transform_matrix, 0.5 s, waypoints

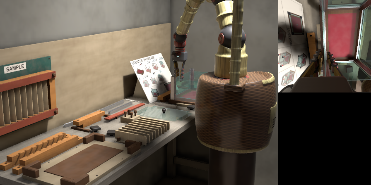R 468 -473 997, 1 0 -100, -100 10 -1, 18. Base. Camera -380 1958 1556, 41 -88 -25, -91 -42 -1
matrix: -0.099 -0.995 0.007 0.468 -0.995 0.099 0.004 -0.473 -0.005 -0.007 -1.000 0.997; gripper: 0.018
base: 0.000 0.000 0.000

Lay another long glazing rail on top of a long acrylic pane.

matrix: -0.099 -0.995 0.007 0.476 -0.995 0.099 0.004 -0.464 -0.004 -0.007 -1.000 1.059
